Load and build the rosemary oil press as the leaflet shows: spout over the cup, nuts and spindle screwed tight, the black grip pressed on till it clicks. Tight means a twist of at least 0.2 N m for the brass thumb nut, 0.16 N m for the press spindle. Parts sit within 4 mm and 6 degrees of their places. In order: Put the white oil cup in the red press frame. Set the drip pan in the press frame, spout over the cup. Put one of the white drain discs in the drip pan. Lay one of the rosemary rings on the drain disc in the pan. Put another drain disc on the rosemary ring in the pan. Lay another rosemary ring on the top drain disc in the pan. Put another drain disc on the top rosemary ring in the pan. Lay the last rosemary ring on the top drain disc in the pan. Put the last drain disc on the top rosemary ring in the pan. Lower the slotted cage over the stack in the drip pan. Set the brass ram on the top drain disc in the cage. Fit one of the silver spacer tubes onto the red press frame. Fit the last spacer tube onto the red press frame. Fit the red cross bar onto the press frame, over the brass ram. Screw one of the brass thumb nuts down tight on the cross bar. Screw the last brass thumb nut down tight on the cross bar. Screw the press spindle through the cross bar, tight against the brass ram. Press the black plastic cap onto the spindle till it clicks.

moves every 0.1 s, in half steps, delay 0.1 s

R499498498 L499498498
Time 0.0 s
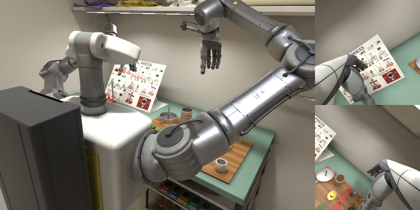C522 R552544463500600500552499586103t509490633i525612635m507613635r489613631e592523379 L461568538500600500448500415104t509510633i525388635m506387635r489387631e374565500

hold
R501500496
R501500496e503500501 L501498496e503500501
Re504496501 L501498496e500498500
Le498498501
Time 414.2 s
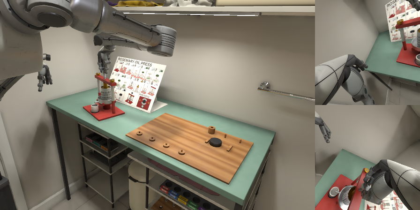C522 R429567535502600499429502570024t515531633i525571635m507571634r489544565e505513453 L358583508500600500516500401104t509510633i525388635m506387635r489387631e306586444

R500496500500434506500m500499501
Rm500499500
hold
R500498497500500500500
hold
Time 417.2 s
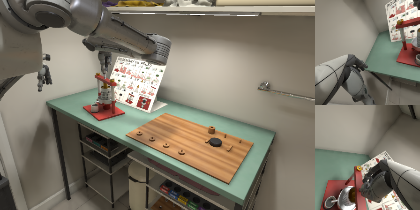C522 R428567535500600500499500600017t516533634i527565635m506568636r489547560e497528454 L357583508500600500516500401104t509510633i525388635m506387635r489387631e306586444

R501500499501554499500t504534486m499482492e463520525
R504500498501552499500t504534486i496487495
R507500498499536499500t504533486m500480491
R508500497499516499500t503533486i497490496
Rt503532486
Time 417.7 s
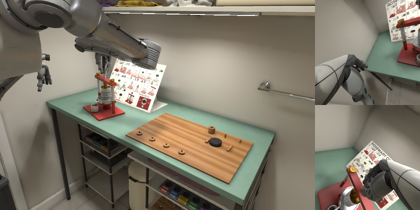C522 R427567536500600500533500594015t516535634i525561634m508570636r489547560e490532459 L357583508500600500516499401104t509510633i525388635m506387635r489387631e306587444

Rt503532486
R504498496500500500500t503532486
Rt503532486
Rt503532486
Rt503531486
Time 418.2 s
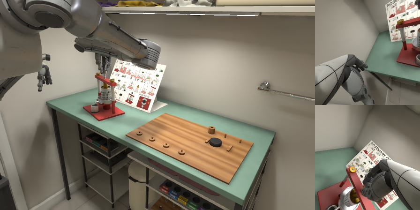C522 R427567536500600500533500595014t516535634i525562634m508570636r489547560e490532459 L357583508500600500516500401104t509510633i525388635m506387635r489387631e306587444

Rt503529488i498491496m498480491
R507498496500504500500t501513496i499496499m499491497
R511500497499508499500t500499500i500501500m500499500
R513500495499508499500m501500500
Rm500501500
Rt500501500i499500500
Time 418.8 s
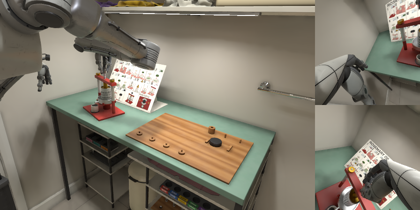C522 R428567536500600500537500593020t515532634i526565635m509572636r489547560e489532459 L357583508500600500516500401104t509510633i525388635m506387635r489387631e306587444

Rt500500499i499500500m500502500
Rt499496499i499505499m500505499r500499502
Rt499495499i499507499m499504499r500498505
Ri499507499m499501499r500499506
Rt500499500i500505500m499498500r500499506
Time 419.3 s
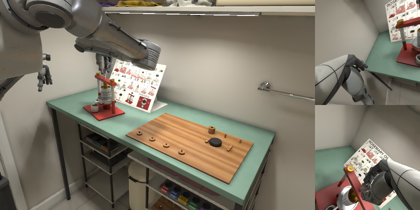C522 R429567535500600500537500593030t515528633i525571634m508576635r489545563e489532459 L358583508500600500516500401104t509510633i525388635m506387635r489387631e306587444

Rt500501501i500501501r500499505
Rr500498505
Rm500499500
hold
hold
hold
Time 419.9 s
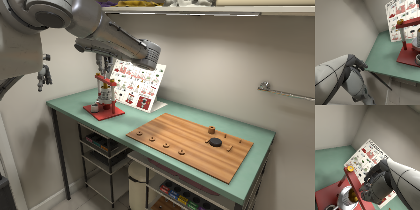C522 R428567535500600500537500593029t515528634i525574635m507574635r489543571e489532459 L357583508500600500516500401104t509510633i525388635m506387635r489387631e306587444

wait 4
R504498496t500498500i500501500m500502500
R515486487500502500500t499495500i500505500m500505500
R532476478t499492500i500508500m500508500
R554484463500504500500t498490500i500511500m500510500
R576502451500508500500t498489499i500511500m500511500e559500440
R586516444500508500500t498489499i500511500m500511500e564502426
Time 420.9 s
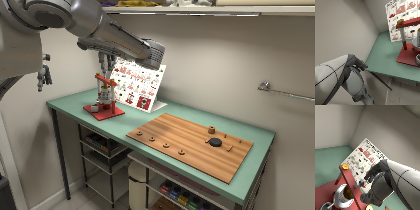C522 R437565530500600500539500592048t513519634i525583636m507583635r489543571e498532451 L357583508500600500516499401104t509510633i525388635m506387635r489387631e306587444

R590522442500508500500t499492500i500508500m500508500e561504418
R587528442500508500500t499495500e554504414
R586532444499508499500e550502412
R585532445499508499500e546498411
R585532445499508501500e541494410
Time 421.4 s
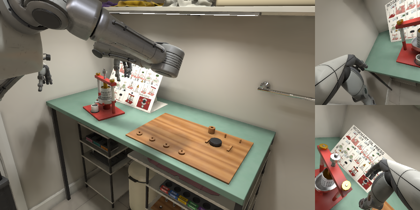C522 R459571517500600501545499589067t512509634i525593636m507593635r489543571e510532432 L358582508500600500516500401104t509510633i525388635m506387635r489387631e306587444

R585530445500508500500e538490410
R583532444500508500500e533486410
R583532444500508500500e529482411
R585530445500508500500
R585532445500508500500
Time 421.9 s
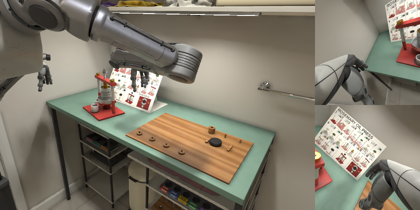C522 R484581501500600500552500585068t512509634i525593636m507593635r489543571e521528403 L358583508500600500516500401104t509510633i525388635m506387635r489387631e306587444

R585532445500508500500
R585530445500508500500
R583530444500508497500e511466430
R583530444501508499500
R585532445500508500500
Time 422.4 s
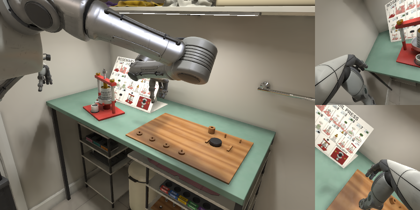C522 R507589486500600500558500582068t512509634i525593636m507593635r489543571e525520382 L358583508500600500516500401104t509510633i525388635m506387635r489387631e307587444

R585532445500508500500
R583530444501508499500
R583530444501508499500
R583530444500508500500e498476465
R583530447500508500500e498480473
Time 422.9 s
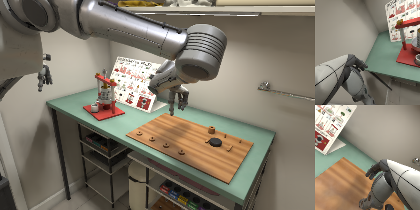C522 R530598472500600500563500577068t512509634i525593636m507593635r489543571e524514369 L358582508500600500516500401104t509510633i525388635m506387635r489387631e306587444

R583530447500508497500e496486475
R583530444501508499500
R583528444501508499500
R578528447500508500500
R571528451499508499500
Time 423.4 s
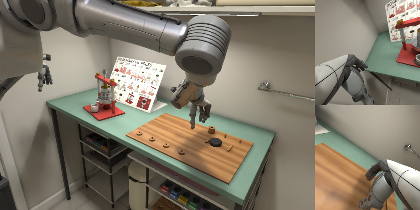C522 R551606459500600500568500573068t512509634i525593636m507593635r489543571e523511364 L358583508500600500516500401104t509510633i525388635m506387635r489387631e306587444

R564522459500506497500
R553518465501506499500
R539512473
R525506482
R512502490499502499500
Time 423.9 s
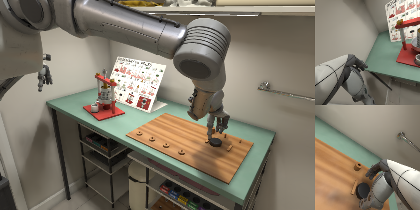C522 R568613448500600500572500570068t512509634i525593636m507593635r489543571e522513362 L358583508500600500516500401104t509510633i525388635m506387635r489387631e306587444

hold
hold
R497496500501500499500
hold
hold
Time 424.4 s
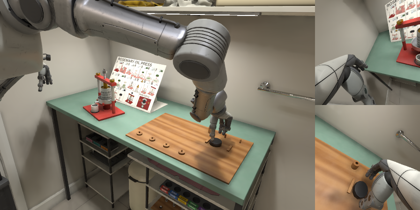C522 R569613447500600500572500569068t512509634i525593636m507593635r489543571e522514362 L358583508500600500516500401104t509510633i525388635m506387635r489387631e306587444

hold
R496498499
R496506499
R496520502
R497530503499500507500
R499532501496500518500
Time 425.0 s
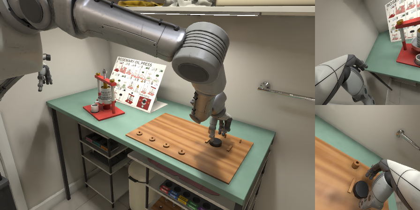C522 R569615448500600500572500569068t512509634i525593636m507593635r489543571e522516362 L358583508500600500516500401104t509510633i525388635m506387635r489387631e306587444

R500520503498500520500t501504500i500497500m500497500
R501508501t501506500i500495500m500495500
R499500499
Rt501505500i500495500m500495500
Rt501504500i500495500m500495500
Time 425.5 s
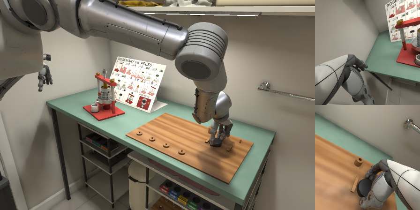C522 R569621448489599499572509569058t513514634i525588636m507589635r489543571e524515369 L358583508500600500516500401104t509510633i525388635m506387635r489387631e306586444

Ri500495500m500495500
Rt501504500i500495500m500495500
Ri500495500m500495500
Rt500499500i501500500m500499500
Rt501512498i500494499m499495499r500500499
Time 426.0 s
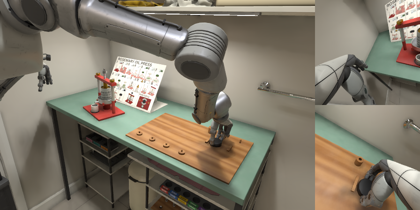C522 R569621448489599499572509569050t513517634i526583636m507583635r489543571e524515369 L358583508500600500516500401104t509510633i525388635m506387635r489387631e306587444

Rt502526495i499488498m499489497r500500497
Rt503537490i498482496m499484495
Rt503535490r500500497
Rt503536490i498481496m500483495r500500497
Rt503535490r500500497
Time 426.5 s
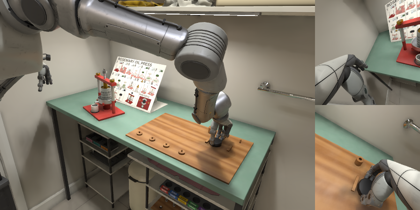C522 R569621448489599499572509569045t514520634i526581635m506582635r489543567e524515369 L358583508500600500516500401104t509510633i525388635m506387635r489387631e306587444

Rt503535490r500501497
Rt503536489r500501497
Rt501519496i499491498m500492498r500500499
Rt500501500i499500500m500500501r500499502
Rt500499500i500501500m500501500
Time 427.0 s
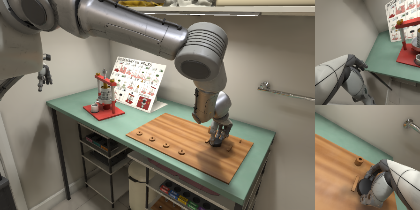C522 R569621448489599498572509569047t513518634i526581635m507582635r489544564e524515369 L358583508500600500516500401104t509510633i525388635m506387635r489387631e306587444

hold
Rt500500499i500501500m500501499
Rt500499500i500501500
Rt499496500i500505500m500505500
Rt499494500i500507500m500508500r500500503
Rt499496500i500505500m500506501r500500504
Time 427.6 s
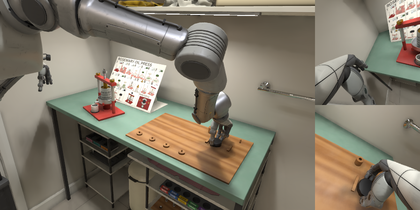C522 R569621448489599499572509569055t513514634i526586635m507586635r489543566e524515369 L358583508500600500516500401104t509510633i525388635m506387635r489387631e306587444

Rt500499500m500504501r500500504
R496498499500500494500
R491500497501500482500i499500500
R490502496502500480500t501504500i499496500m500496500r500500501e484534474
R493502496502500489500t501506500i500495500m500495500
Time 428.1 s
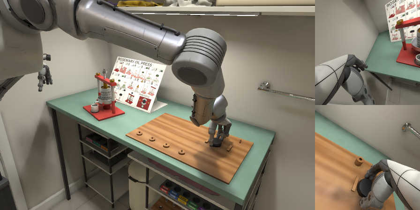C522 R568621448498600499572502569060t512513634i525588635m507590636r489543571e521519365 L358583508500600500516500401104t509510633i525388635m506387635r489387631e306587444

R497500500i500495500m500495500
Rt501504500i500495500m500495500
Rt500499500i500495500m500495500
Ri499500500m500495500
Rt500507500i500497500m500497499
Rt502522497i499492499m500492498r500501497
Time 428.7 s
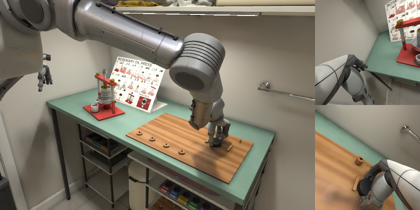C522 R568621448500600500572500569051t513515634i525583635m507583636r489543571e521520364 L358583508500600500516500401104t509510633i525388635m506387635r489387631e306587444

Rt503534492i499484497m500487496r500500497
Rt503536490i498483496m499484495r500500497
Rt503535490i498480496m499481495r500500497
Rt503534490m499481494r500500497
Rt503535490i498480496r500500497
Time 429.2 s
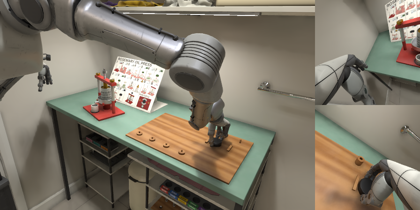C522 R568622448500600500572500569045t514520634i526582635m506582635r489544566e521520364 L358583508500600500516500401104t509510633i525388635m506387635r489387631e306587444

Rt503535490m500482495r500501497
Rt503535490r500501497
R497496500t503536490r500501497
Rt503536490r500501497
Rt503536490
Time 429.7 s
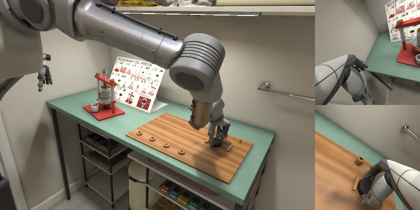C522 R568621448500600500572500569045t514520634i526581635m507582635r489545562e521520364 L358583508500600500516500401104t509510633i525388635m506387635r489387631e306587444

R497496500t503536490r500501499
Rt503536489r500501499
R496492499t503536489
R494472500t503536490
R490448505t503536490
R474430514500496500500t503536490
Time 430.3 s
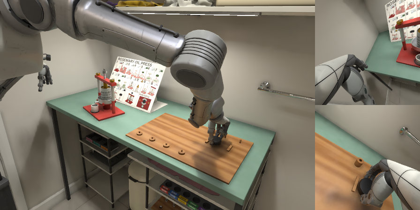C522 R568616449500600500572500569045t514520634i526581635m507582635r489546560e522516363 L358583508500600500516500401104t509510633i525388635m506387635r489387631e306587444

R453422527500490500500t503536489
R435426537500488500500t503536489
R425436545500486500500t503536489
R418446549499484501500t503536490
R415454552499482501500t503535490
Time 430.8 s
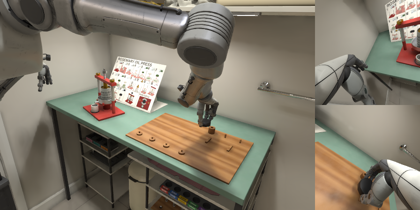C522 R551599459501600500564500577045t514520634i526581635m507582635r489546560e524505363 L358583508500600500516500401104t509510633i525388635m506387635r489387631e306587444

R411460554499482501500t503535490e508490521
R408462554501482501500t503536489e508498529
R410462555501482501500t503536489
R408464554500482500500t503536489
R411464554500482500500t503535490
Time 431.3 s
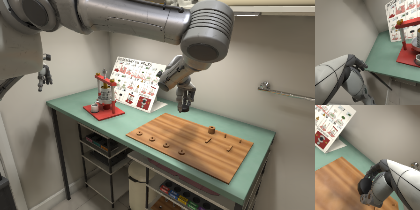C522 R528589473501600500551500586045t514520634i526581635m507582635r489546560e526505370 L358583508500600500516500401104t509510633i525388635m506387635r489387631e306587444

R411464554499482501500t503535490
R410466555499482501500t503535490
R408464554500482500500t503536489e504520556
R408464554501482501500t503536489e505516559
R411464554501482501500t503535489
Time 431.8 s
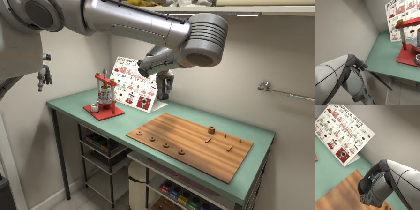C522 R504580488500600500536500593045t514520634i526581635m507582635r489546560e527510383 L358583508500600500516500401104t509510633i525388635m506387635r489387631e306587444

R411464554500482500500t502535490
R411464554500482500500t502535490
R411464554500482500500t502535490
R408464554500482500500t502535490
R408464554500482500500t502535490e487510587
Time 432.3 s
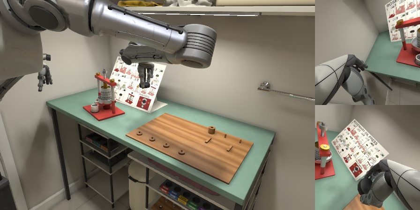C522 R481572502500600500520500598045t514520634i526581635m507582635r489546560e525517403 L358583508500600500516500401104t509510633i525388635m506387635r489387631e306587444

R410464552500482500500t502535489m500483495e483502591
R412464552500482500500t502535489
R411462554501482501500t502535489
R410464552501482501500t502535489
R410464552500482500500t502535490
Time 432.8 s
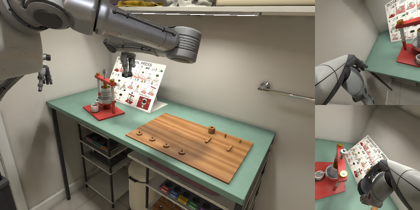C522 R458563517500600500504500600045t514520634i526581635m507582635r489546560e519518428 L358583508500600500516500401104t509510633i525388635m506387635r489387631e306587444

R410466552500482500500t502535490e457492592
R410470552500482500500t502535490e456488588
R415476549501484501500t502535489e453490579
R424482546501486501500t502535489
R436492536501488501500t502535489
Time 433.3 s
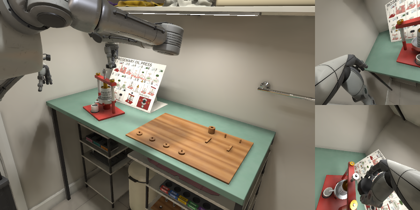C522 R437556530500600499490501599045t514520634i526581635m507582635r489546560e509515446 L358583508500600500516500401104t509510633i525388635m506387635r489387631e306587444

R450504527501490501500t502535490
R469512515501494501500t502535490
R485516508503496500500t502535490
R496510502t502535489
Rt502535489
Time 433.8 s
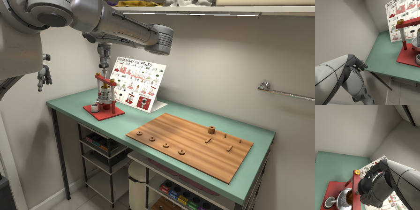C522 R428559536500600500483500599045t514520634i526581635m507582635r489546560e501517455 L357583508500600500516500401104t509510633i525388635m506387635r489387631e306587444

Rt502535489
Rt502535489
Rt502535489
Rt502535489
Rt502535490
Rt502535490
Rt502535489
Rt502535489
R500500497t502535489
R501500496t502535489
Rt502535489
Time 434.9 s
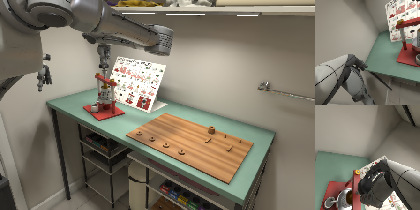C522 R428559535500600500483500599045t514520634i526581635m507582635r489546560e502518455 L357583508500600500516500401104t509510633i525388635m506387635r489387631e306587444

Rt502535489
Rt502535489i497480495
Rt502535489
Rt502535489
R501500496t502535489
R501504496t502535489
R501508496t502535489
R500510497t502535489
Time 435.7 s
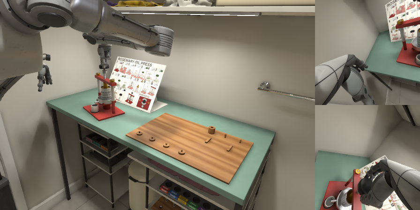C522 R428560535500600500483500599045t514520634i526581635m507582635r489546560e502519454 L358583508500600500516500401104t509510633i525388635m506387635r489387631e306587444

R499510499t502535489
R500512497t502535490
R500510497t502535490
R498510496t502535490
R498510496t502535490
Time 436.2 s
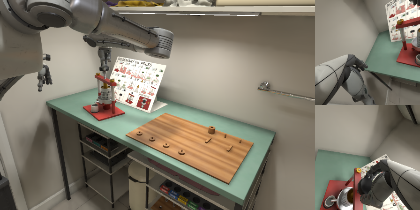C522 R428563535500600500483500599045t514520634i526581635m507582635r489546560e501520454 L357583508500600500516500401104t509510633i525388635m506387635r489387631e306587444

R500510497t502535490
R499498499t502535490
R500496497t502535490
Rt502535490
Rt502536490
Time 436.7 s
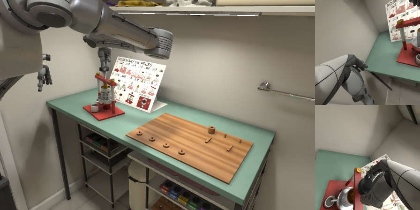C522 R428563535500600500483500599045t514520634i526581635m507582635r489546560e501521454 L357583508500600500516500401104t509510633i525388635m506387635r489387631e306587444

Rt502536489
Rt502536489
Rt502536489
Rt502536490
R498496496t502536490
R498492496t502536489
R500490497t502536489
Rt502536490
R498490496t502536489
Rt502536489
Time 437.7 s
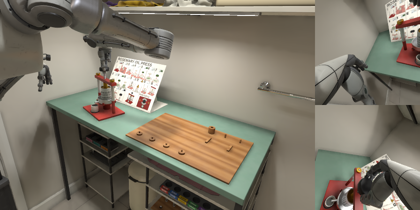C522 R428563535500600500483500599045t514520634i526581635m507582635r489546560e501521454 L358583508500600500516500401104t509510633i525388635m506387635r489387631e306587444

Rt502536489
Rt502536489
Rt502536489
R498496496t502536489
Rt502536489
Rt502536489
Rt502536489
R500498497500500500500t502536489
Rt502536489
Rt502536489
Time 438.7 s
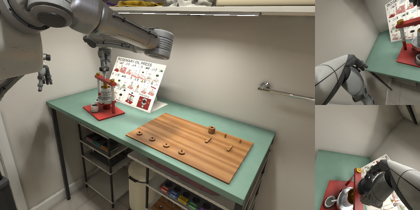C522 R428563535500600501483499598045t514520634i526581635m507582635r489546560e501521454 L358583508500600500516500401104t509510633i525388635m506387635r489387631e306587444

Rt502536489
R500498497500500500500t502536489
Rt502536489
Rt502536489
Rt502536489
Rt502534490i497482496m500484495
Rt500517497i499491499m500492498
Rt500499500i501500500m500499500
Ri500501500m500501500
hold
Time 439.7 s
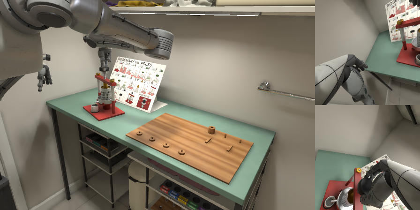C522 R428563535500600501483499598048t513518634i526582635m507583636r489546560e502521454 L357583508500600500516500401104t509510633i525388635m506387635r489387631e306587444

Rt500500499i499500500m500501500
Rt500499500i500501500m500501500
Rt499495500i500505500m500505500r500499501
Rt499491500i500510500m500509499r500498505
Rt499491500i500512500m500511499r500499507
Ri500507500m500507500r500500507
Ri500502500m500502500r500499506
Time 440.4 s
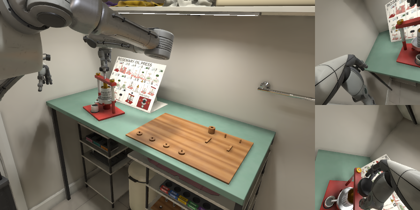C522 R428563535500600501483499598069t512509634i526595635m507594635r489545566e502521454 L358583508500600500516500401104t509510633i525388635m506387635r489387631e306587444

Rt500500501i500498500m500499500
R505482494499500499500t500497500i500502500m500502500r500499503
R515456487t499494500i500506500m500506500
R540450475t499493500i500507500m500507500
R571464460
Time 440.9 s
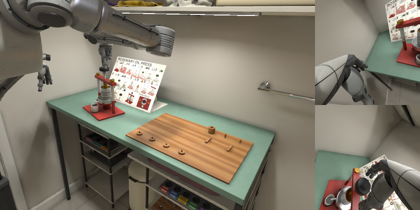C522 R431558534500600500483500598079t511503634i526599636m507599635r489544571e503518453 L357583508500600500516500401104t509510633i525388635m506387635r489387631e306587444

R590484448499502501500
R597500443
R599512445e555480406
R595516446
R585514451
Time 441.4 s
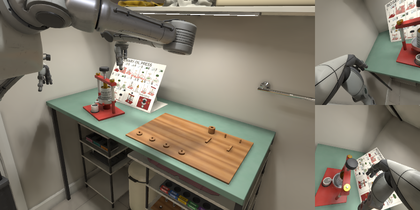C522 R458557519500600500483500599085t510500634i526601636m507602635r489544571e521511427 L358583508500600500516500401104t509510633i525388635m506387635r489387631e306586444

R572512458
R556510467
R542506476
R525504485
R510500493
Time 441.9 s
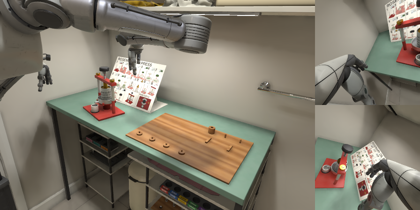C522 R472559511500600500483500599085t510500634i526601636m507602635r489544571e526508413 L358583508500600500516500401104t509510633i525388635m506387635r489387631e306587444

hold
hold
hold
hold
hold
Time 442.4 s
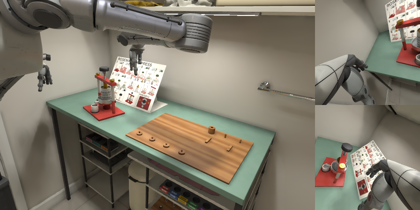C522 R472559511500600499483501599085t510500634i526601636m507602635r489544571e526508412 L358583508500600500516500401104t509510633i525388635m506387635r489387631e306587444

R497498500
hold
hold
hold
hold
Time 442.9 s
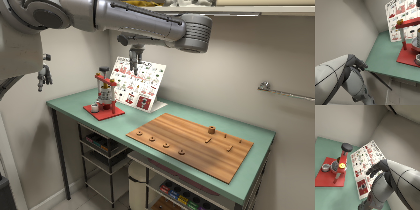C522 R472559511500600499483501599085t510500634i526601636m507602635r489544571e526508413 L358583508500600500516500401104t509510633i525388635m506387635r489387631e306587444

done
